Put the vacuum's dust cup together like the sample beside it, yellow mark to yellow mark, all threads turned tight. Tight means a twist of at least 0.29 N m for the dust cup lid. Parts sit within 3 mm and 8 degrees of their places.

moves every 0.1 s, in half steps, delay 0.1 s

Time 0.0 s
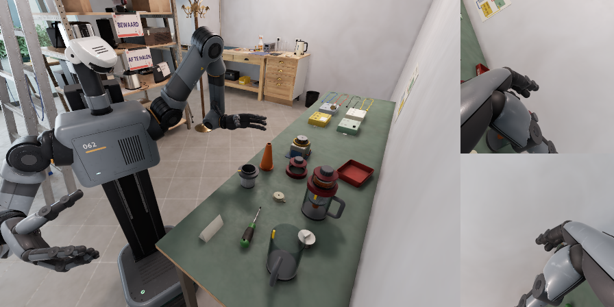C534 R429582313591483538542537417096t517487622i529606624m506607625r482607621e322647348 L524593442538482409408497462096t517513622i529394624m506393625r482393621e483522451

hold
R500494500 L500494500
R500482500e500484500 L500482500e500484500
R500468500e498466502 L500468500e502468504
R500456500e500456500 L500456500e500456500
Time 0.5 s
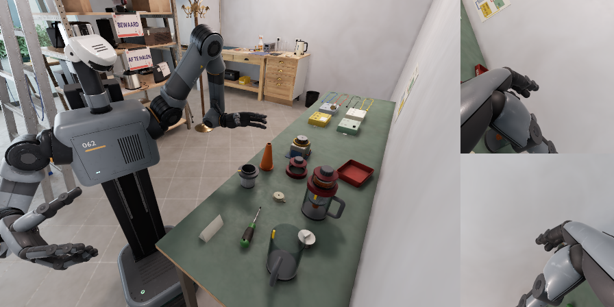C534 R429578313591483538542537417096t517487622i529606624m506607625r482607621e322643347 L524589442538483409408497462096t517513622i529394624m506393625r482393621e483518451

R500448502e501452492 L500448502e491450491
R498452500e501456494 L500452500e493454495
R498458498e500460500 L498458498e498460498
R500460500e500460500 L500460500e500460500
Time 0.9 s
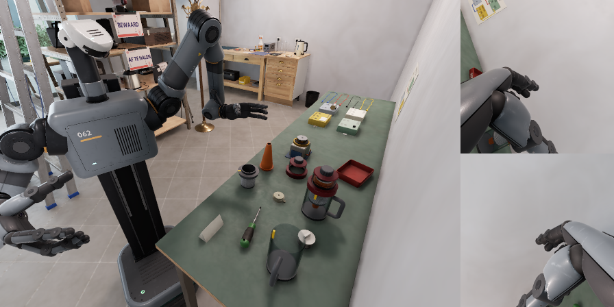C534 R429568313591483538542537417096t517487622i529606624m506607625r482607621e323633346 L524578442538483409408497462096t517513622i529394624m506393625r482393621e482508450

R502462502e500460502 L500462502e502462502
R500462502e500460502 L500462500e502462502
R500464500e499462506 L500466500e505464506
R500478498e497470510 L500476500e511474511
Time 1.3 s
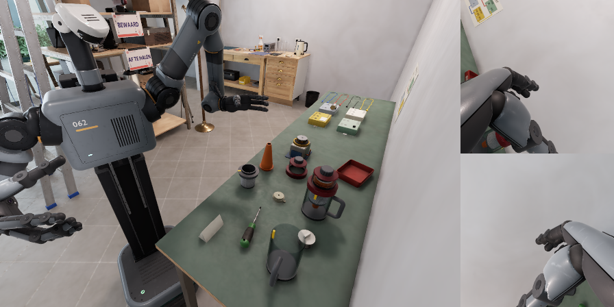C534 R429559313591483538542537417096t517487622i529606624m506607625r482607621e322624347 L524570442538483409408497462096t517513622i529394624m506393625r482393621e482500450

Re499488510
hold
R500498500
hold
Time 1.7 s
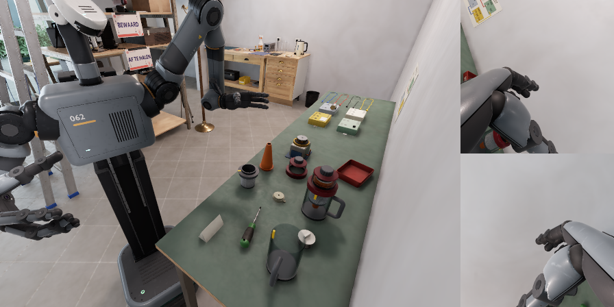C534 R429559313591483538542537417096t517487622i529606624m506607625r482607621e322623348 L524569442538482409408497462096t517513622i529394624m506393625r482393621e484499451

hold
B500500503
R500500502 B500500514
L500500500 B500500532
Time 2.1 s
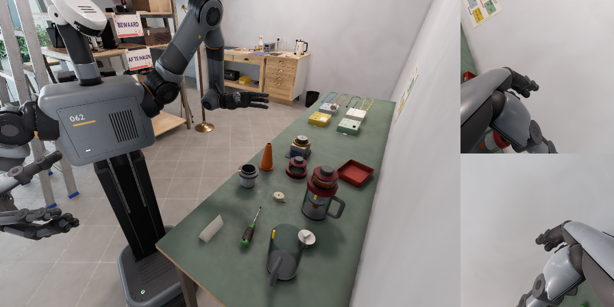C534 R430558314590483540543537418096t517487622i529606624m506607625r482607621e323623347 L523569444539482410408497461096t517513622i529394624m506393625r482393621e483498453

L500500502 B500500550
R504498504 L500500506 B500500561
B500500563
B500500560
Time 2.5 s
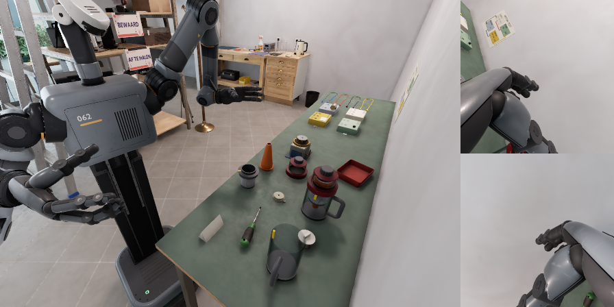C534 R450558323582483554556537426096t517487622i529606624m506607625r482607621e338623338 L519569467554483418416497446096t517513622i529394624m506393625r482393621e478498469

B500500550
B500500535
L501500496 B500500517
R497500495
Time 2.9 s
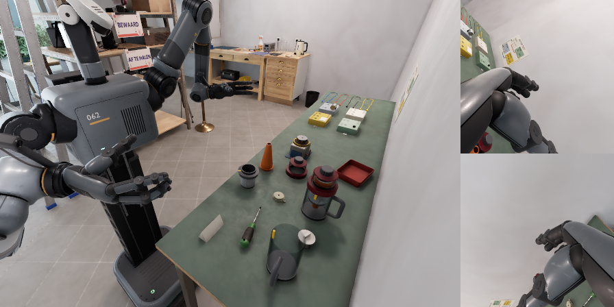C534 R462558332575483563565537433096t517487622i529606624m506607625r482607621e350623333 L514569483563482424423497436096t517513622i529394623m506393625r482393621e473499479

hold
hold
hold
L500500500
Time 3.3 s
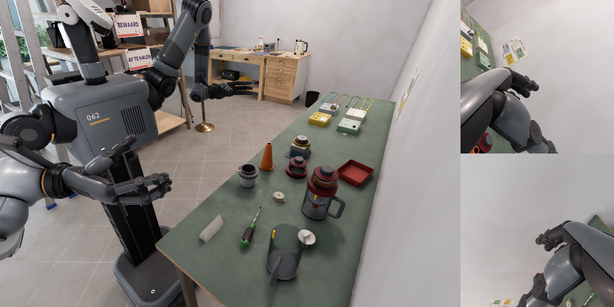C534 R461558331576483563564537433096t517487622i529606624m506607625r482607621e349623333 L514569482563482424423497437096t517513622i529394623m506393625r482393621e473499479

hold
hold
R500500500
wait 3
Rr501487501
Rr503461495
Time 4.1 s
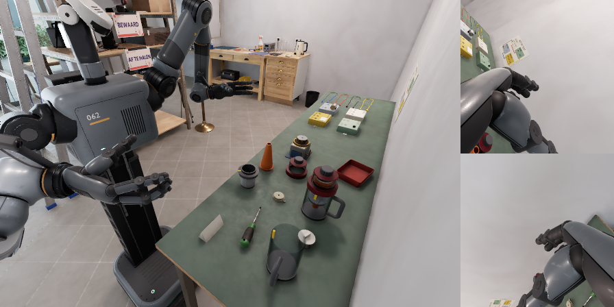C534 R461558331576483563564537433096t517487622i529606624m506607625r482607621e349623333 L514569482563482424423497437096t517513622i529394623m506393625r482393621e473499479

Rr505439469
Rr504448452
Rr501473452
hold
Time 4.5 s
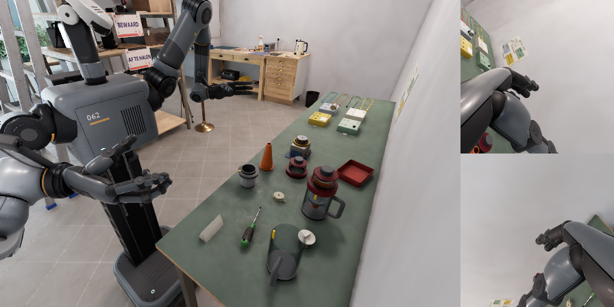C534 R461558331576483563564537433096t517487622i529606623m506607625r487542585e349623333 L514569482563482424423497437096t517513622i529394623m506393625r482393621e473499479

Rr500500490
Rr500500497
R502500500
R512502500500498500500
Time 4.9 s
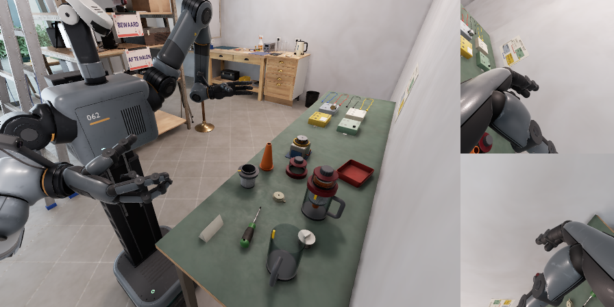C534 R461558331576483563564537433096t517487622i529606624m506607625r487540567e349622333 L514569482563482424423497437096t517513622i529394623m506393625r482393621e473499479

R528506504498494500500e527504497
R545510509496492499500e546506497
R565514519496488501500e560504494
R585520533494484501500e577500493
